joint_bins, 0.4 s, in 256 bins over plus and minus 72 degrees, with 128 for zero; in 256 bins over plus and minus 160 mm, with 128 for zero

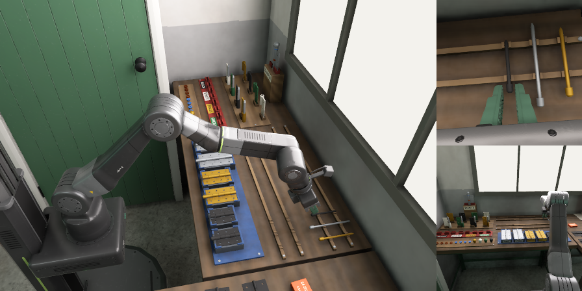R joints 11 55 46 6 54 -13, 804 -185 47, 44 0 -90, 0 -100 0, 15. Torso joints 359. Base. Camera 398 -806 881, 13 76 -64, 98 -18 -2

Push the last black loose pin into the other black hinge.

128 128 129 128 128 128 36 128 128 128 128
